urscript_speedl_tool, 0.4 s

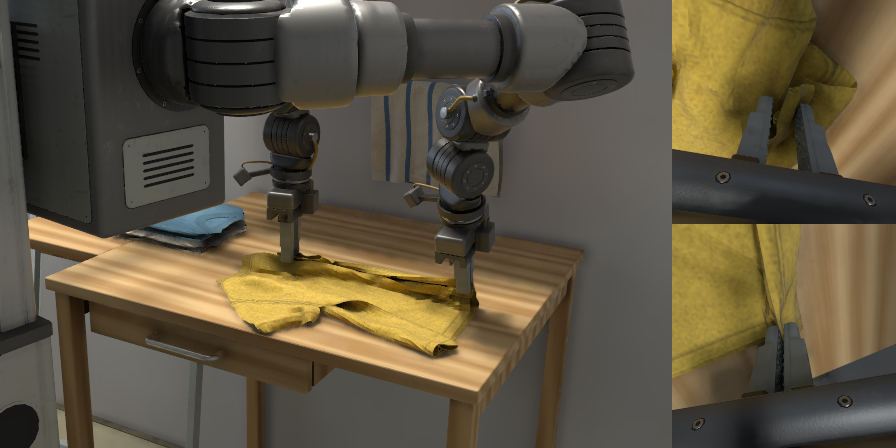R 210 474 1193, 14 95 28, 43 -31 85, 3. L -66 490 1358, 0 100 0, 28 0 96, 21. Base. Camera 524, 1 31 95, 100 -3 0

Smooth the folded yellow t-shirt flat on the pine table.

speedl(in_tool([0.000, 0.000, 0.000, 0.00, 0.00, 0.00]), a=5) # right
rq_move(255) # right
speedl(in_tool([0.001, 0.004, 0.000, 0.00, 0.00, 0.00]), a=5) # left
rq_move(233) # left
set_base([0.000, 0.000, 0.000])
